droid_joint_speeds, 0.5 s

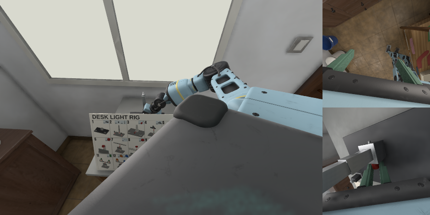R joints 91 62 -119 89 -90 22 77, 503 -385 844, 44 28 -86, -66 -55 -51, 16. L joints 7 116 12 105 117 -92 18, 347 479 1215, 0 0 -100, 0 -100 0, 110. Torso joints 509. Base. Head -49 43. Camera 79 -62 1440, 48 -55 -68, -75 -66 0

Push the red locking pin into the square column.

[0.00, -0.01, 0.00, -0.01, 0.00, 0.01, 0.01, 0.73, 0.00, 0.00, 0.00, 0.00, 0.00, 0.00, 0.00, 0.00, 0.000, 0.000, 0.000, 0.000, 0.00, 0.00]
